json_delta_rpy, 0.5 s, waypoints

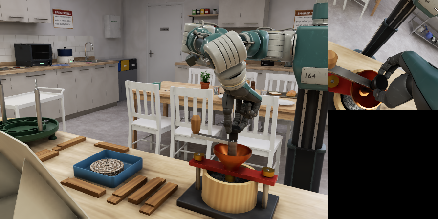R 515 -181 1135, -2 -4 -100, -96 27 0, 30, tips 16 25 124, 24 70 125, 5 70 124, -10 43 56, -22 41 51. Base. Camera 1236 -15 1357, -86 -44 -24, -46 89 1

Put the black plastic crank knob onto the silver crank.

{"arm": {"position": {"x": 0.4, "y": 0.9, "z": -1.4}, "rotation": {"roll": -0.2, "pitch": -0.1, "yaw": -17.5}, "grip": 0.15, "thumb": {"thumb_x": 3.4, "thumb_y": 40.8, "thumb_z": -18.5}, "index": {"index_x": -2.8, "index_y": -23.3, "index_z": -8.0}, "middle": {"middle_x": 0.3, "middle_y": -20.0, "middle_z": -8.6}, "ring": {"ring_x": -0.3, "ring_y": -0.5, "ring_z": 0.1}, "little": {"little_x": 0.6, "little_y": -0.5, "little_z": 0.5}}, "base": {"forward": -0.2, "left": 0.0, "turn_left": 0.0}}
